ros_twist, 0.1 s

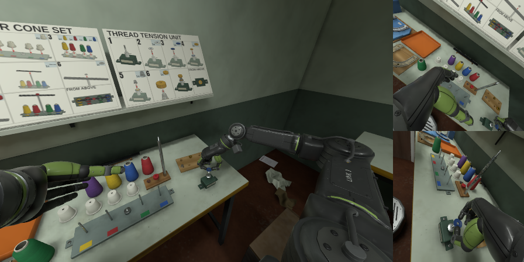R 416 -340 866, -9 12 -99, 65 76 3, 9, tips 17 29 107, 18 63 108, 6 43 69, -10 41 60, -22 41 55. L 377 6 1105, 33 -74 -58, -72 -60 36, 96, tips 15 12 123, 21 -106 124, 4 -106 125, -13 -107 122, -28 -104 102. Base. Camera 96 -53 1323, 71 -49 -50, -57 -82 0

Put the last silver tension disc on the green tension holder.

right_twist: {linear: {x: -0.001, y: -0.002, z: -0.014}, angular: {x: 0.00, y: 0.00, z: 0.00}}
right_gripper: {position: 0.006}
right_thumb: {thumb_x: 0.000, thumb_y: 0.000, thumb_z: 0.000}
right_index: {index_x: 0.000, index_y: 0.000, index_z: 0.000}
right_middle: {middle_x: 0.000, middle_y: 0.000, middle_z: 0.000}
right_ring: {ring_x: 0.000, ring_y: 0.000, ring_z: 0.000}
right_little: {little_x: 0.000, little_y: 0.000, little_z: 0.000}
left_twist: {linear: {x: 0.000, y: 0.000, z: 0.000}, angular: {x: 0.00, y: 0.00, z: 0.00}}
left_gripper: {position: 0.096}
left_thumb: {thumb_x: 0.000, thumb_y: 0.000, thumb_z: 0.000}
left_index: {index_x: 0.000, index_y: 0.000, index_z: 0.000}
left_middle: {middle_x: 0.000, middle_y: 0.000, middle_z: 0.000}
left_ring: {ring_x: 0.000, ring_y: 0.000, ring_z: 0.000}
left_little: {little_x: 0.000, little_y: 0.000, little_z: 0.000}
cmd_vel: {linear: {x: 0.000, y: 0.000}, angular: {z: 0.00}}
